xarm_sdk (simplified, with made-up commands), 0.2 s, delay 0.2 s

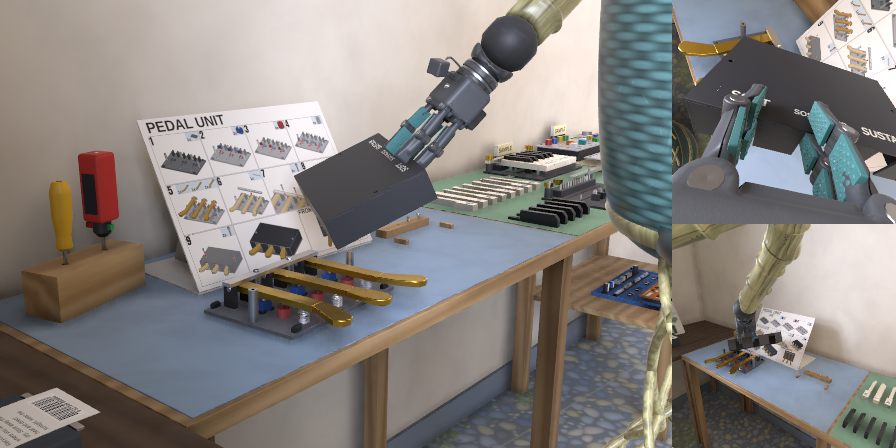R 589 -194 221, 45 51 -73, 80 -60 7, 47. Camera -124 826 432, 62 -74 -26, -76 -65 0
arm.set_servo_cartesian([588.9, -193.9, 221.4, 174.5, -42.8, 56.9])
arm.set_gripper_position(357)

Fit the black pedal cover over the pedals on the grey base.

arm.set_servo_cartesian([612.5, -149.5, 223.2, 174.3, -50.2, 39.6])
arm.set_gripper_position(283)
